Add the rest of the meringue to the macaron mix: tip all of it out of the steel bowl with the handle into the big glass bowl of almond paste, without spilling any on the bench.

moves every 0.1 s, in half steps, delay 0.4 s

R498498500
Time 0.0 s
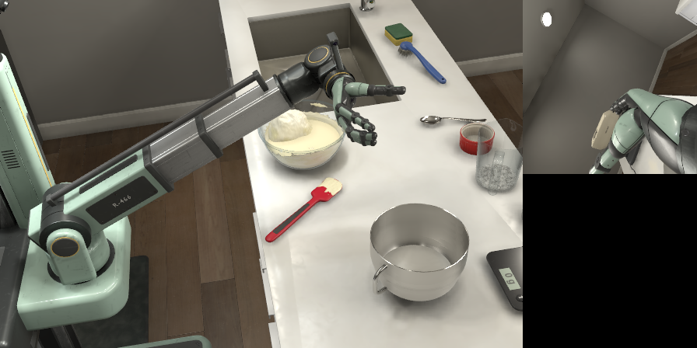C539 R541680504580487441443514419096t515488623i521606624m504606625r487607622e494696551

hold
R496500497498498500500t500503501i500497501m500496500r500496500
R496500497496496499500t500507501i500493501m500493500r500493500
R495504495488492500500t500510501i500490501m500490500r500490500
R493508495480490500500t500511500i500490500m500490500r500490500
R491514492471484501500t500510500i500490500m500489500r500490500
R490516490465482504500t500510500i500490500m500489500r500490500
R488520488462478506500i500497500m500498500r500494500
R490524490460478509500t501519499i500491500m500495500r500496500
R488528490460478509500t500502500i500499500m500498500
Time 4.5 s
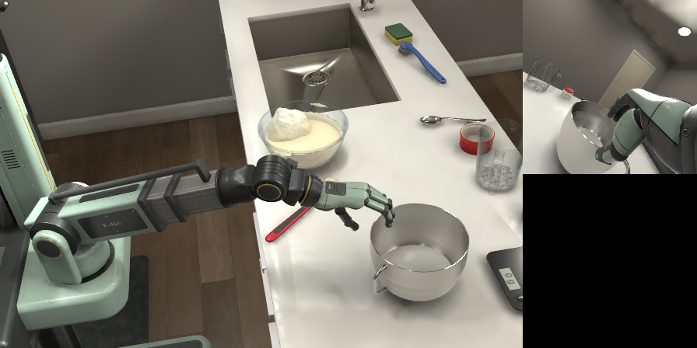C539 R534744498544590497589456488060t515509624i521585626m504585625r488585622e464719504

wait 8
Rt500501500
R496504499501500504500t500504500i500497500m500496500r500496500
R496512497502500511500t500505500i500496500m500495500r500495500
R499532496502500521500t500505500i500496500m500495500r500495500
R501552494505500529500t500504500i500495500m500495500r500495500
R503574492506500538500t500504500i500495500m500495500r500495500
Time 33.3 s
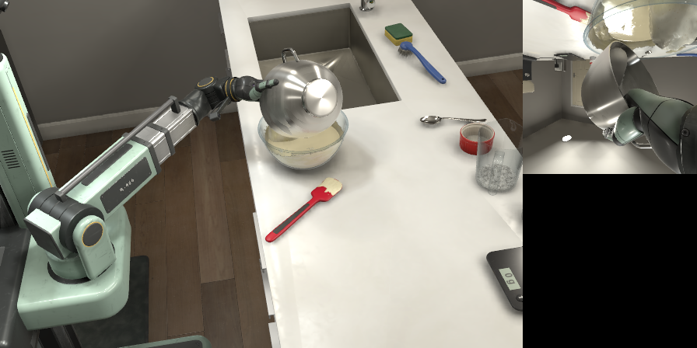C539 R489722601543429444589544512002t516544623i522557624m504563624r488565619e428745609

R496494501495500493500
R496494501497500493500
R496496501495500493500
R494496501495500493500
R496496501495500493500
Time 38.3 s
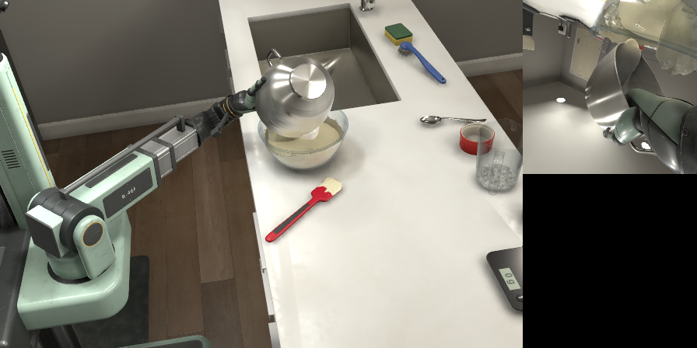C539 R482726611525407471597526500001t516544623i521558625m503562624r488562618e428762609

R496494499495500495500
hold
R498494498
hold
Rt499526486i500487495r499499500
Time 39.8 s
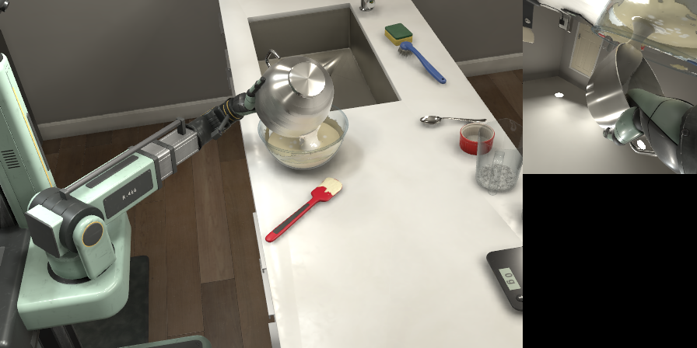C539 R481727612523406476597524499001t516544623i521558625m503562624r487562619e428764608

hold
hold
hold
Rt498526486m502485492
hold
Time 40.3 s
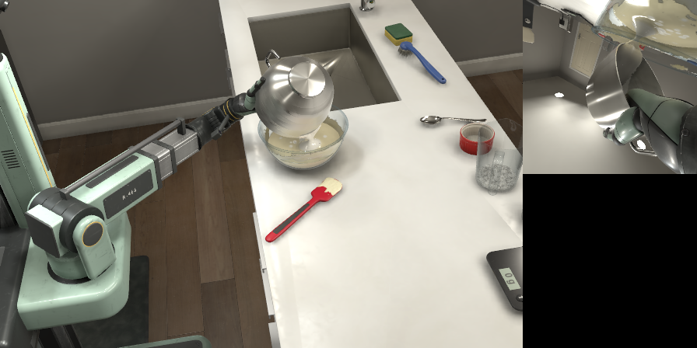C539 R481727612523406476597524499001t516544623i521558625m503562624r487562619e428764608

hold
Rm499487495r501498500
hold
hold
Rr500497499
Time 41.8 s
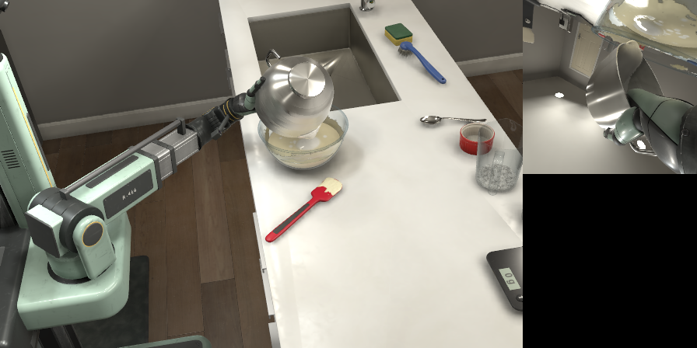C539 R481727612523406476597524499001t515544623i521558625m506561623r487562619e428764608

hold
Rt500527486i499486495m499488496r500497499
hold
hold
hold
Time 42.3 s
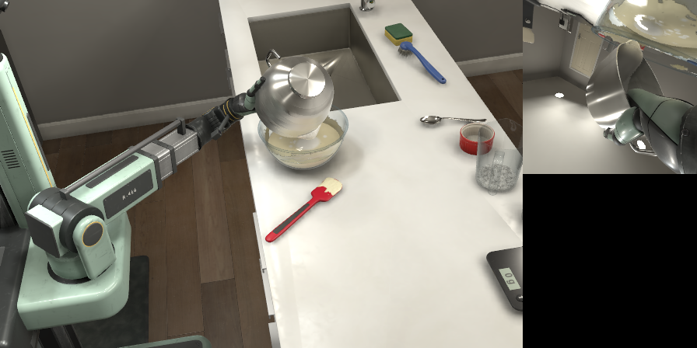C539 R481727612523406476597524499001t515544623i521558625m506561623r487562619e428764608

hold
hold
hold
hold
hold
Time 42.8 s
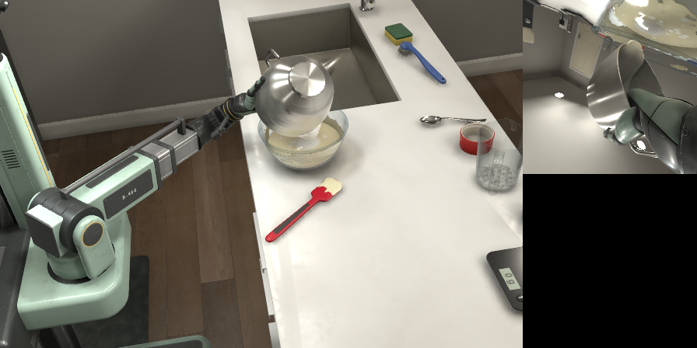C539 R481727612523406476597524499001t515544623i521558625m504561623r487561619e428764608

hold
hold
hold
hold
hold
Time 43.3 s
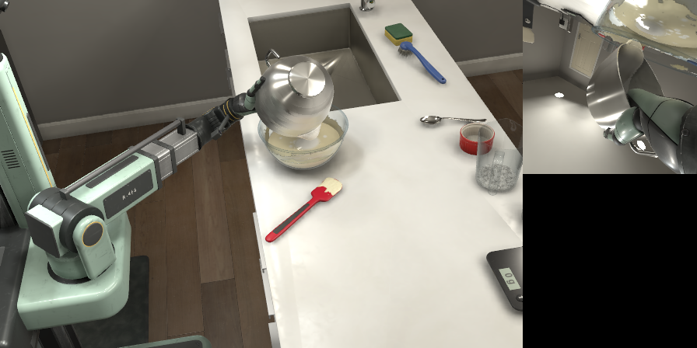C539 R481727612523406476597524499001t515544623i521558625m504561623r487561619e428764608

hold
hold
hold
hold
hold
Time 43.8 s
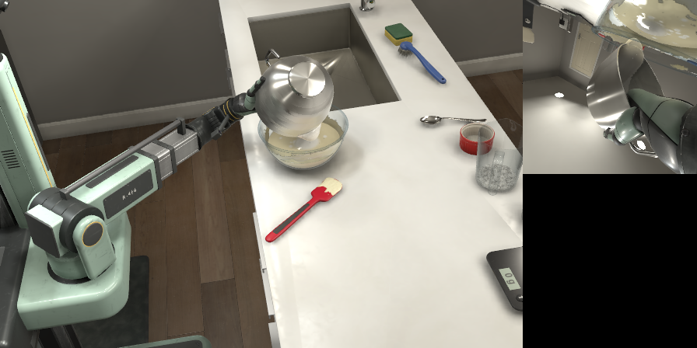C539 R481727612523406476597524499001t515544623i521558625m504561623r487561619e428764608

hold
hold
hold
hold
hold
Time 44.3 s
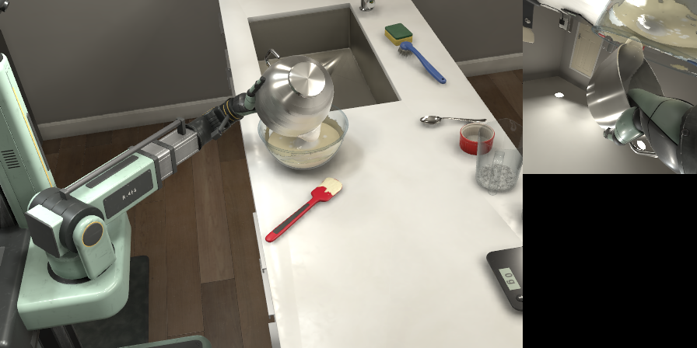C539 R481727612523406476597524499001t515544623i521558625m504561623r487561619e428764608

hold
hold
hold
hold
Rt501528485i499485494m500489496
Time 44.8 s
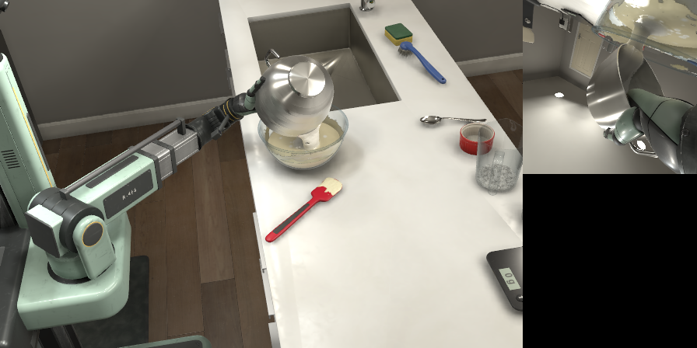C539 R481727612523406476597524499001t515544623i521558625m504561623r487561619e428764608

R498492498499500496500
hold
R498494498
R496494497497500495500
hold
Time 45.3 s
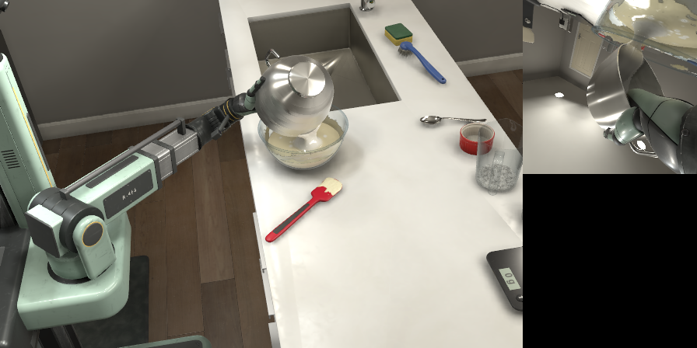C539 R481727612523406476597524499001t515544623i520558625m504561623r487561619e428764608

R496494497
R498494498499500494500
R498496498
R498494498497498493500
hold
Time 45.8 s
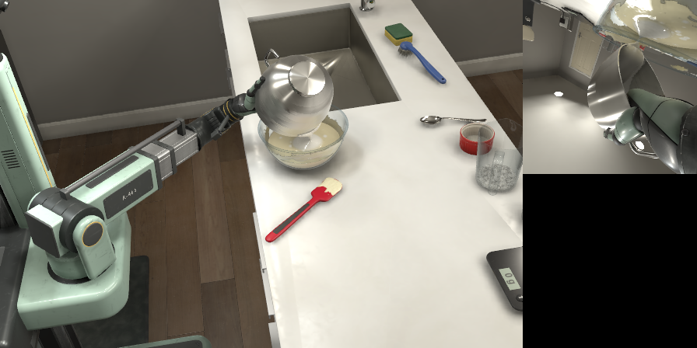C539 R481727613523405478597524498001t515544623i519558625m504561623r487561619e428764608

R496494497
R496494499499500496500
hold
R498494500497500495500
R498494498
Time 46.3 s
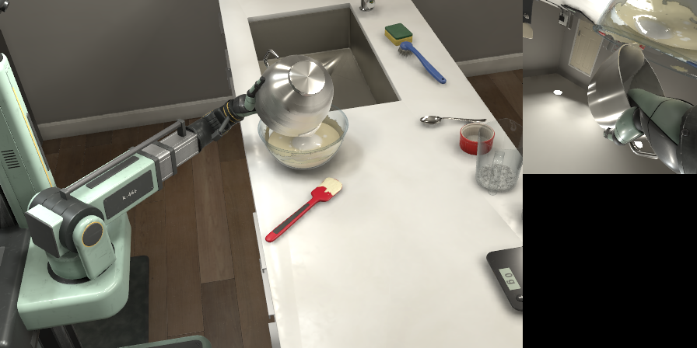C539 R481727613523405479597523499001t515544623i519558625m504561623r487561619e428765607

hold
R496496497497500493500
hold
hold
R496494497499500496500
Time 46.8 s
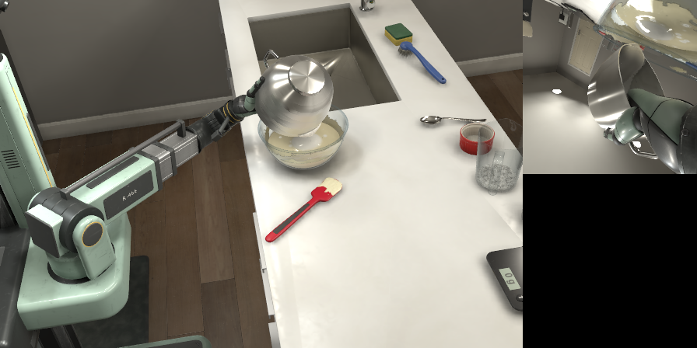C539 R481727613523404481597523499001t515544623i519558625m504561623r487560619e428765607

R496494497497500495500i501484494m501490497r500499500
hold
hold
R498494498
R498494498497500493500
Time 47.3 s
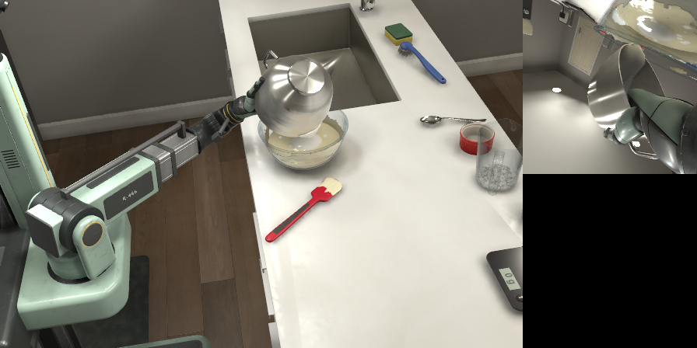C539 R481728614522404482597523498001t515544623i520558625m504561623r487560619e427766607

hold
R496494497
R496494499497500495500
hold
R498494500497500495500
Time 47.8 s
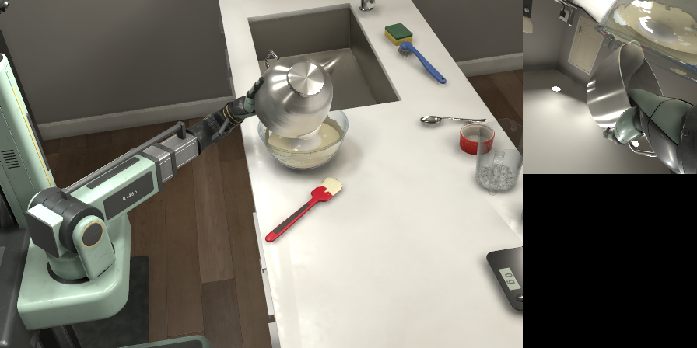C539 R481728614521404484598522498001t515544623i522558625m505561624r487561619e428767606

hold
R498494498497500495500
hold
R496494497497500493500
hold
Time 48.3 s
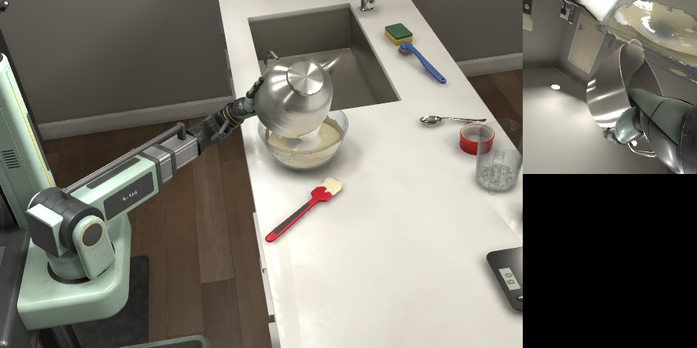C539 R480728614521403486598522498001t515544623i522558625m505561624r487561619e428767606

R496492497497498493500
hold
R498492500497500495500
hold
R498494500497500495500
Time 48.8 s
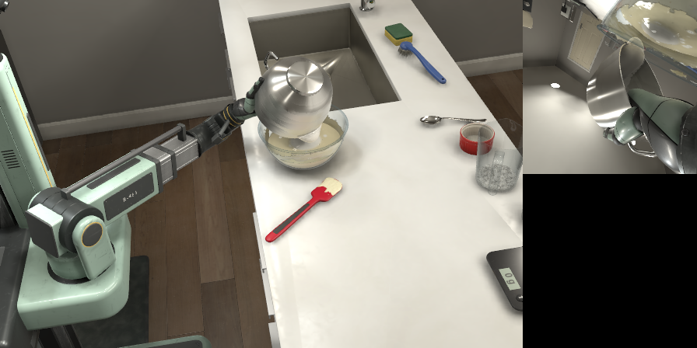C539 R480728614520403487598521497001t515544623i522558625m506561624r487561619e428767605

hold
R496492497
R496492497497500493500
hold
hold
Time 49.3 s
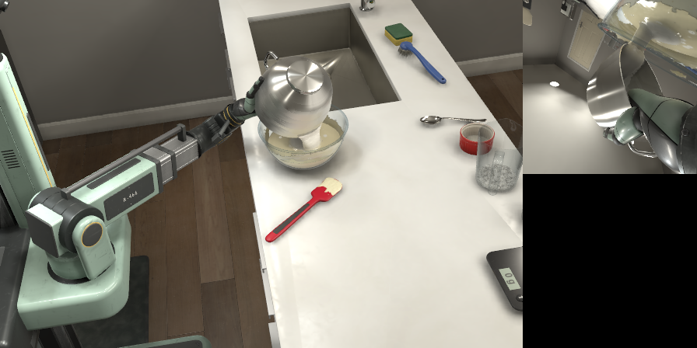C539 R480728615520403490598521497001t515544623i522558625m505561624r487561619e428768605

R498492498499500496500
R498492500497500495500
hold
Rt501528485m499491497r501498500
R498494498497500493500
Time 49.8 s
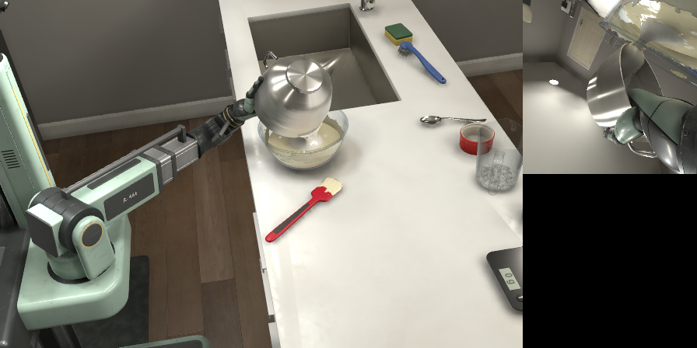C539 R480728615520402491598520497001t515544623i522558625m505561624r487561619e428768604

hold
Rr500497499
R498492498499500496500
hold
hold
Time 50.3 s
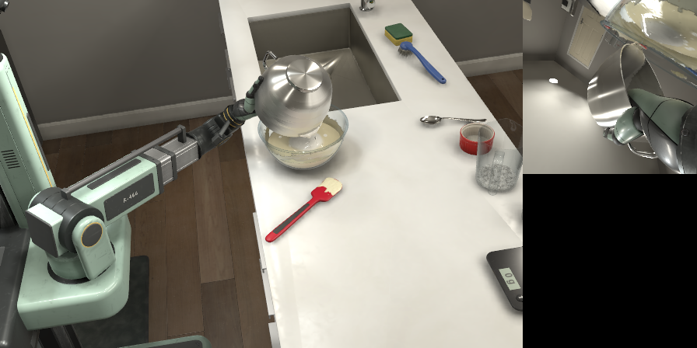C539 R480728615519402493598519497001t516544623i522558625m505561624r488560619e428768604

hold
hold
hold
hold
hold
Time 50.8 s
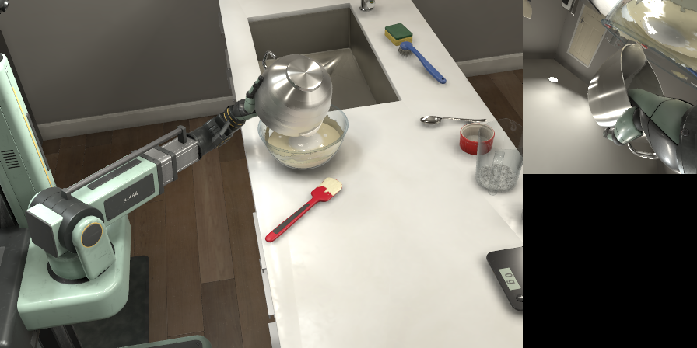C539 R480728615519402493598519497001t516544623i522558625m505560624r488560619e428768604

hold
hold
hold
hold
hold
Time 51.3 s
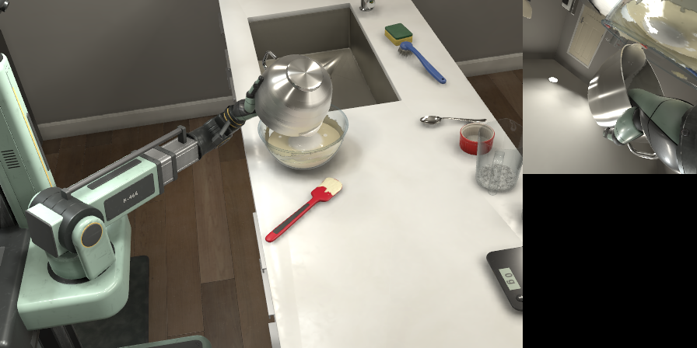C539 R480728615519402493598519497001t516544623i522558625m505560624r488560619e428768604

hold
hold
hold
hold
hold
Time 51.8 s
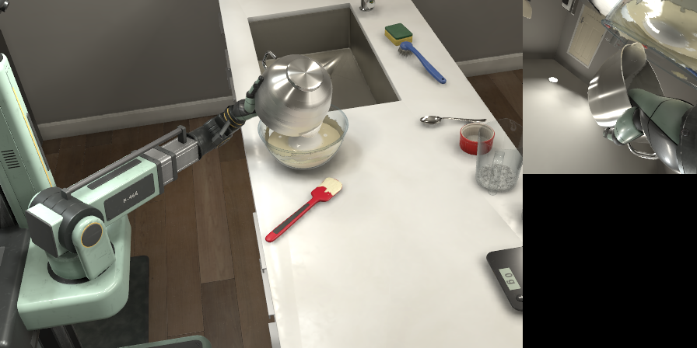C539 R480728615519402493598519497001t516544623i522558625m505560624r488560619e428768604

hold
hold
hold
hold
hold
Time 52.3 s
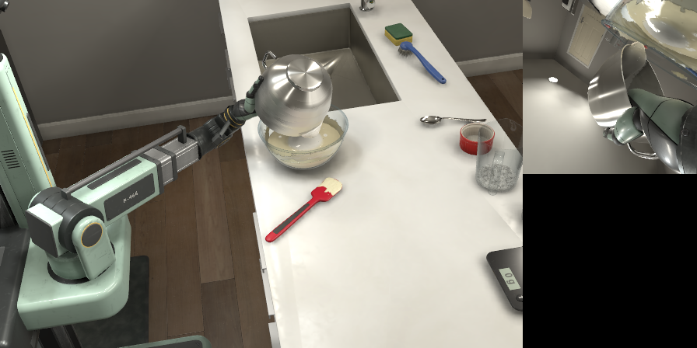C539 R480728615519402493598519497001t516544623i522558625m505560624r488560619e428768604

hold
hold
hold
R497460495
R497438495
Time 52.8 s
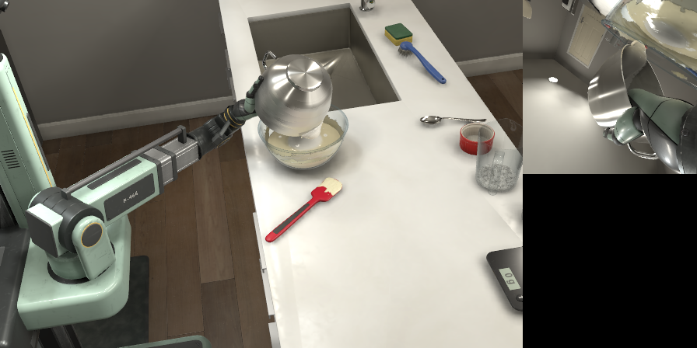C539 R480728615519402493598519497001t516544623i522558625m505560624r488560619e428768604

R497466495
R496516497
R498512500
R498472500
R496476497
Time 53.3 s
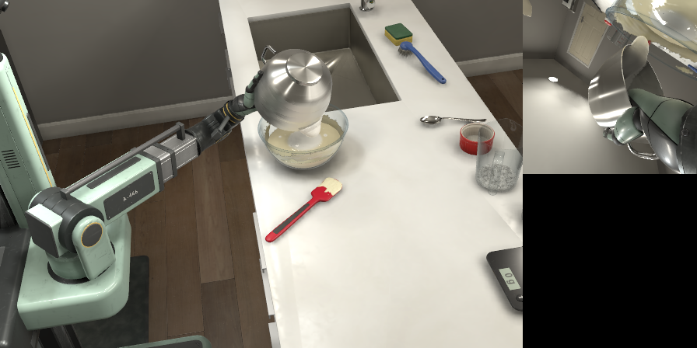C539 R480722615519402493598519497001t516543623i522558625m505560624r488560619e428763603

R497514495
R498508498
R498470498
R497478495
R497518495
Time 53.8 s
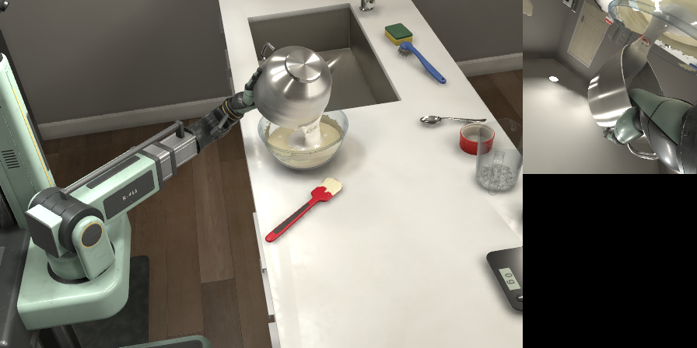C539 R480724615519402493598519497001t516543623i522558625m504560624r488559619e428765603

R500512498
R500470498
R496476497
R497514495
R498510498
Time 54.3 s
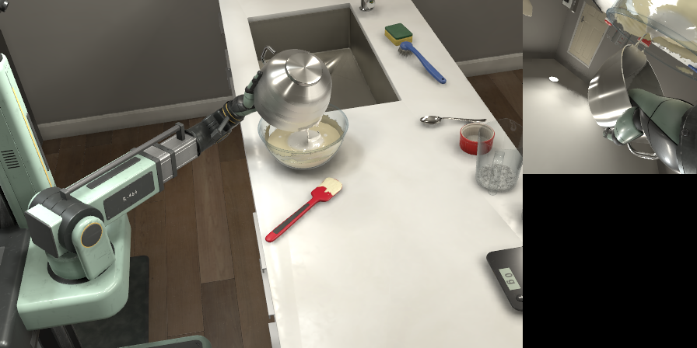C539 R480726615519402494598519497001t516544623i522558625m504560624r488559619e428767603

R498470498
R496476497
R496516497
R498510498
R498472498
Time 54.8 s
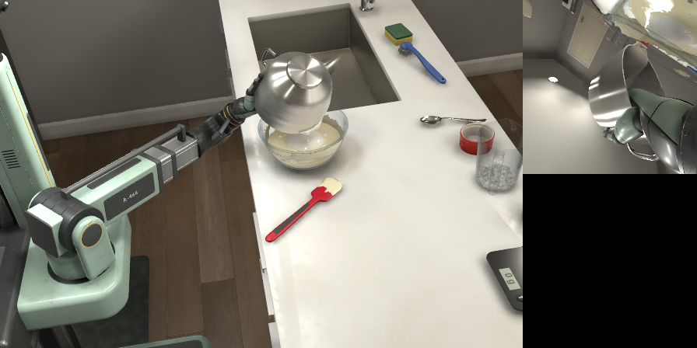C539 R480724615519402494598519497001t516544623i522558625m504560624r488559619e428765603

R497476495
R497514495t499528484i499483493r500499500
R498510498
R498470498
R496476497
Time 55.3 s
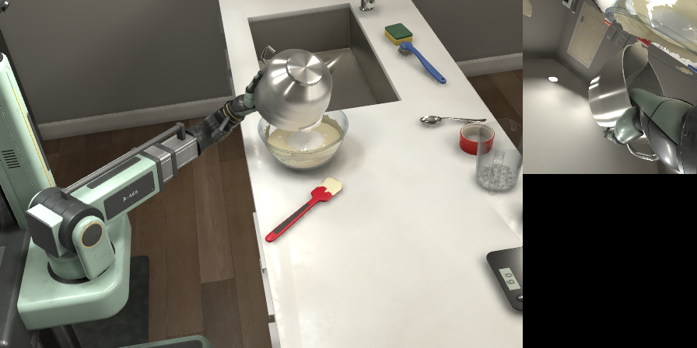C539 R480722615519402493598519497001t516543623i522558625m504560624r488559619e428763603

R496514497
R498510498
R498470498
R497476495
R497514495
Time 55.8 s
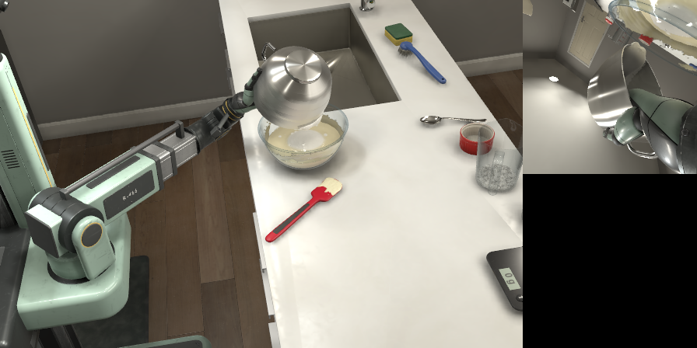C539 R480724615519402493598519497001t516543623i523558625m504560624r488560619e428765603

R498510498
R498472498
R496478497
R496516497
R500510500
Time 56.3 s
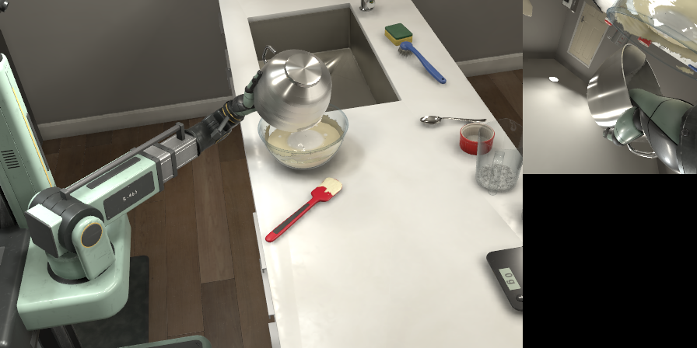C539 R480726615519402494598519497001t516543623i523558625m504560624r488560619e428766603

R500470498
R497476495
R497516495
R498510498
R498472498
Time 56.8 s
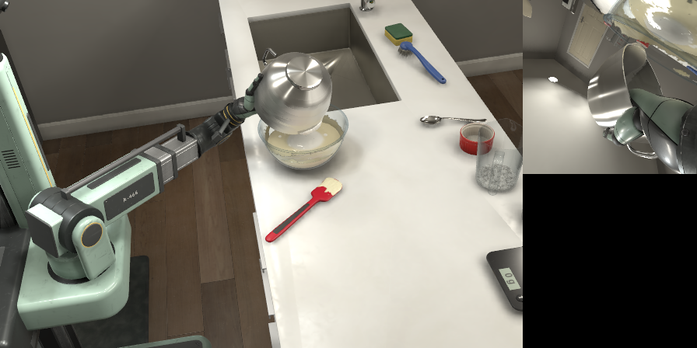C539 R480724615519402493598519497001t516543623i523558625m504560624r488560619e428765604

R496476497
R497516495
R498510498
R498470498
R496476497t499528485r501497499
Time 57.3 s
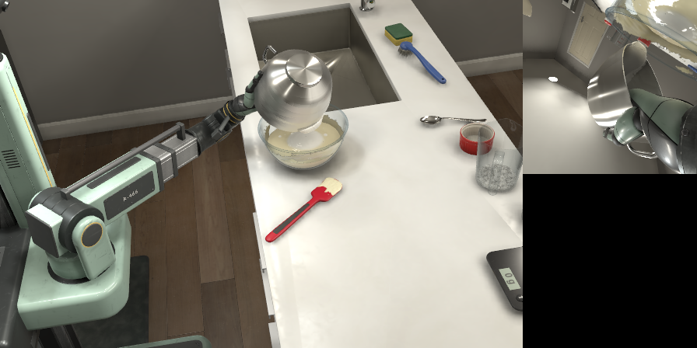C539 R480722615519402493598519497001t516543623i523558625m504560624r488560619e428763603

R496514497
R498510498
R498470498
R497476495
R497516495
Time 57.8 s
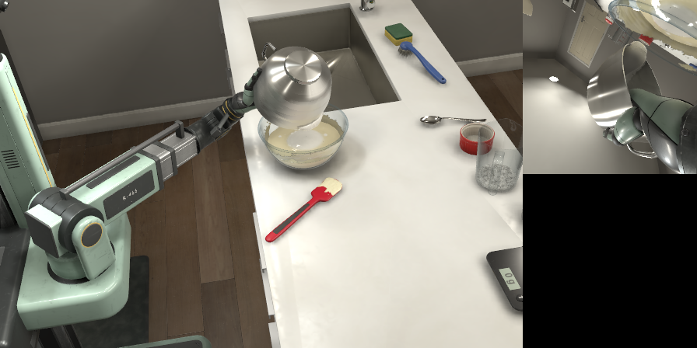C539 R480724615519402493598519497001t516543623i523558625m504560624r488560619e428765603

R498510498
R498470498
R496476497
R496516497
R500510498
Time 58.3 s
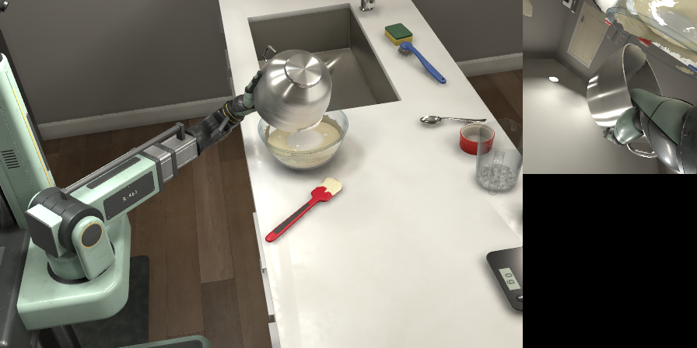C539 R480726615519402494598519497001t516543623i523558625m504560624r488559619e428767603

R500470498
R497476495
R497516495
R498512498
R498472500
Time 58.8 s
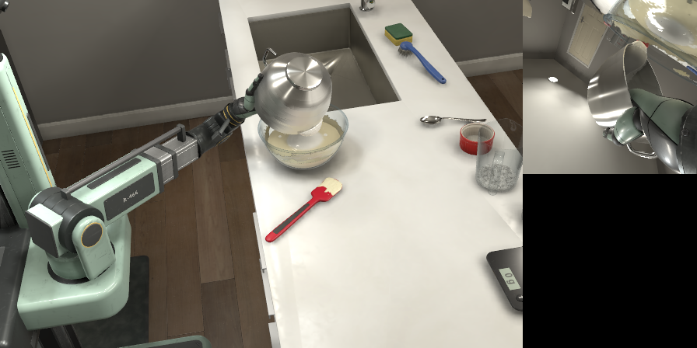C539 R480724615519402493598519497001t516543623i523558625m504560624r489559619e428765603

R496476497
R496514497
R498508498
R498470498
R497476495
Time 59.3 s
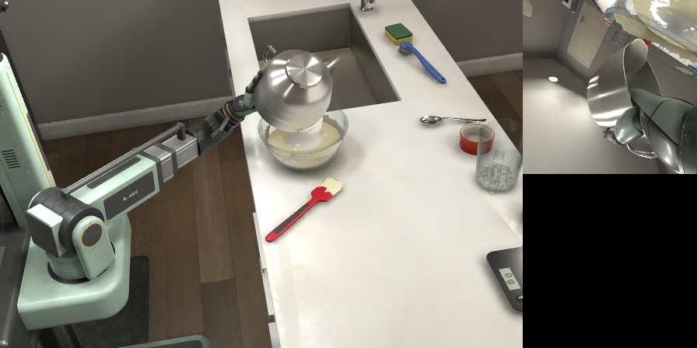C539 R480722615519402493598519497001t516543623i523558625m504560624r489560619e428763603

R497516495
R498510498
R498470498
R496476497
R497516495
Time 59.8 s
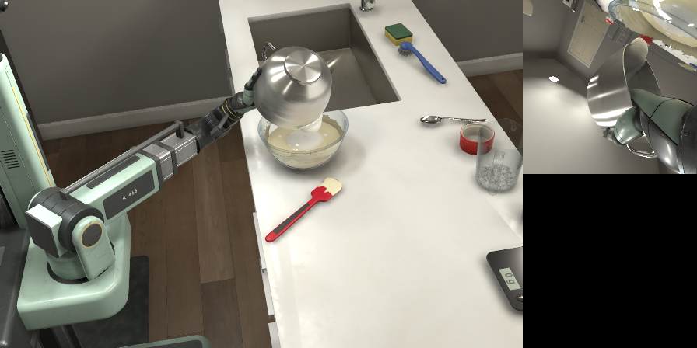C539 R480724615519402493598519497001t516543623i523558625m504560625r489560619e428765603

R498512498
R498472498
R496476497
R496520497
R500542498
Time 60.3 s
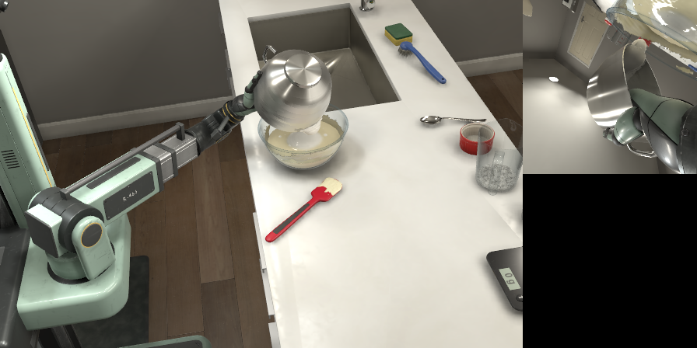C539 R480726615519402494598519497001t516543623i523558625m504560625r489559619e428767603

R500524498
hold
hold
hold
hold
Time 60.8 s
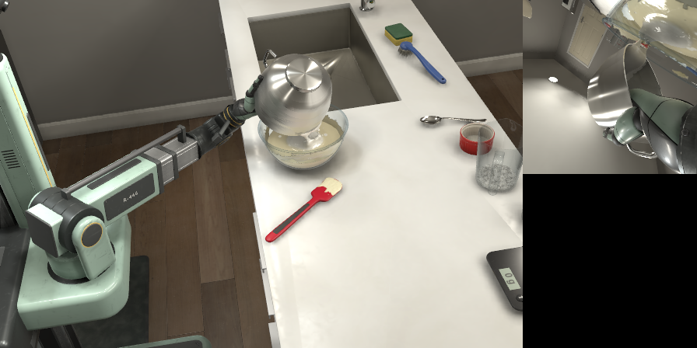C539 R480728615519402494598519497001t516543623i523558625m504560625r489560619e428768603

hold
Rt500528486i497483493m500491496
hold
hold
hold
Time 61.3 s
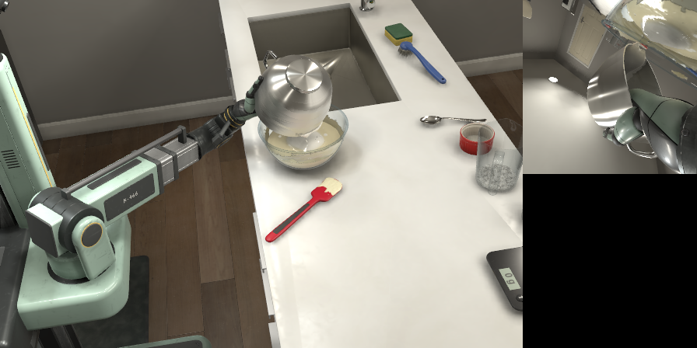C539 R480728615519402493598519497001t516543623i523558625m504560625r489560619e428768603

hold
hold
hold
hold
hold
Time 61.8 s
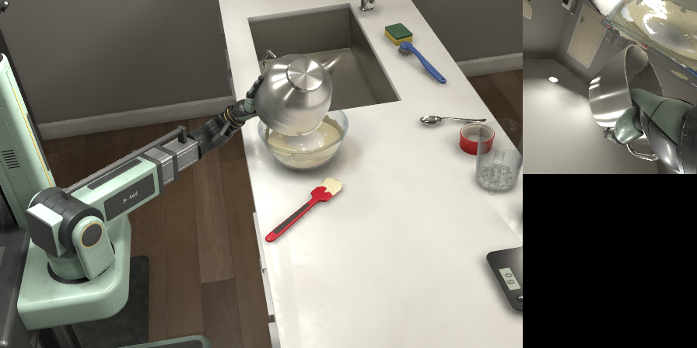C539 R480728615519402493598519497001t516544623i520558625m504560624r489559619e428768603

hold
hold
hold
hold
hold
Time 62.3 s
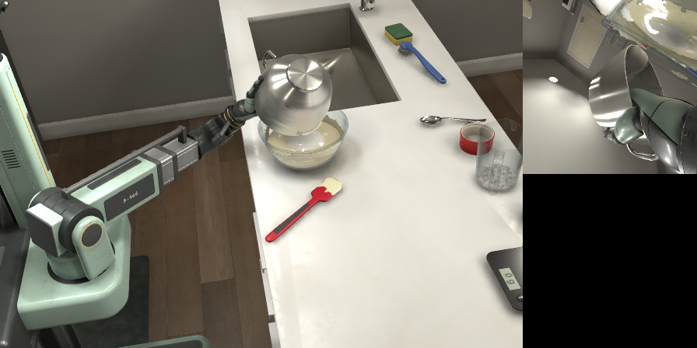C539 R480728615519402494598519497001t516544623i520558625m504560624r489559619e428768603

hold
hold
hold
hold
hold
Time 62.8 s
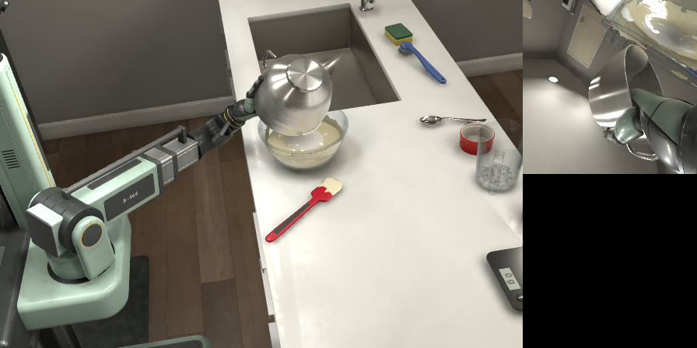C539 R480728615519402494598519497001t516544623i520558625m504560624r489559619e428768603

R496456497
R496432497
R496466497
R496522497
R498516498
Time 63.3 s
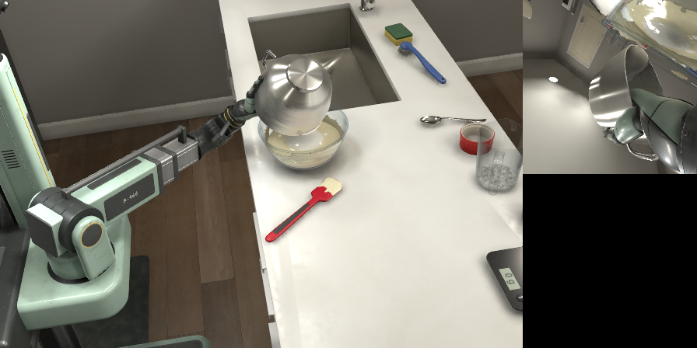C539 R480727615519402494598519497001t516544623i520558625m504560624r489559619e428767603

R498468498
R497474495
R497518495
R500514498
R498468498
